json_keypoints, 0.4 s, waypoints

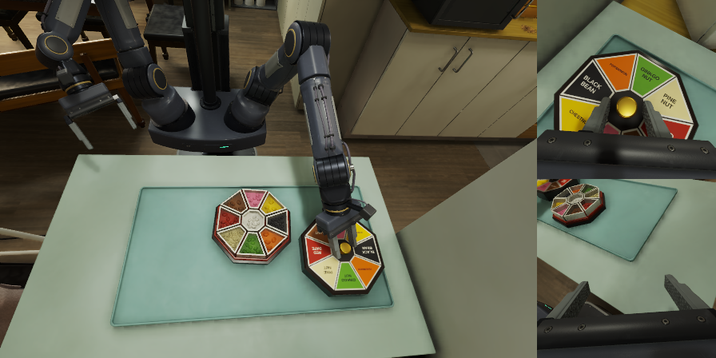R 340 -231 912, 58 45 -68, 56 -82 -7, 110. L 654 385 842, 55 30 -78, 48 -88 0, 48. Base. Camera 841 103 1479, -53 13 -84, 7 99 10
{"right": {"points": [270.7, -285.3, 993.1, 303.3, -177.3, 916.2, 376.6, -284.2, 907.0]}, "left": {"points": [588.0, 348.9, 935.7, 670.2, 354.9, 842.2, 638.0, 414.4, 842.1]}, "base": [0.0, 0.0, 0.000]}

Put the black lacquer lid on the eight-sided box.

{"right": {"points": [270.7, -285.2, 993.0, 303.3, -177.2, 916.2, 376.6, -284.2, 907.0]}, "left": {"points": [588.1, 348.8, 935.8, 660.8, 372.3, 842.2, 647.6, 396.6, 842.2]}, "base": [-0.1, -0.1, 0.000]}
